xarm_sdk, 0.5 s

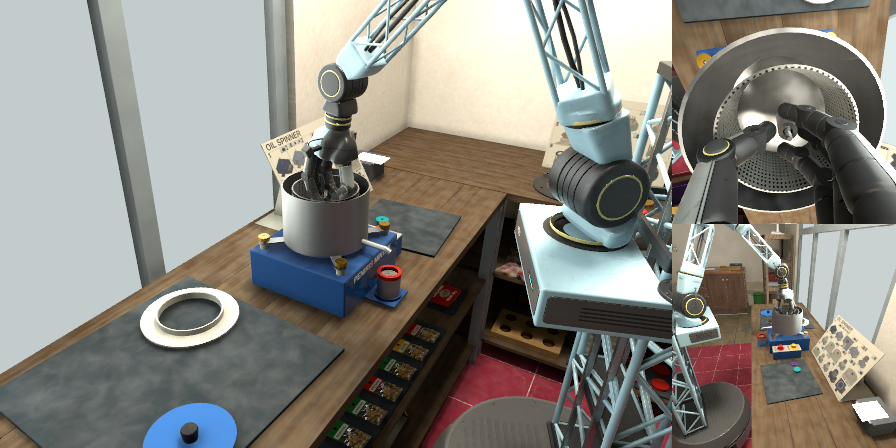R 614 -101 233, 12 -4 -99, 84 -53 12, 27, tips 0 -22 175, 30 1 174, 0 28 179, -30 2 174. Base. Camera 375 1023 755, 17 -87 -46, -98 -20 1
arm.set_servo_cartesian([613.7, -100.6, 232.7, 173.1, -2.0, 57.7])
arm.set_gripper_position(152)
arm.move_thumb(0.0, -22.5, 175.4)
arm.move_index(30.3, 0.7, 173.8)
arm.move_middle(0.0, 28.1, 179.2)
arm.move_ring(-30.3, 1.8, 173.8)
base.move(0.0, 0.0, 0.0)

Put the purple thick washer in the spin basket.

arm.set_servo_cartesian([612.9, -100.6, 268.2, 173.1, -2.0, 57.7])
arm.set_gripper_position(185)
arm.move_thumb(0.0, -26.8, 175.9)
arm.move_index(30.3, 21.3, 178.1)
arm.move_middle(0.0, 27.6, 178.2)
arm.move_ring(-30.3, 21.9, 178.0)
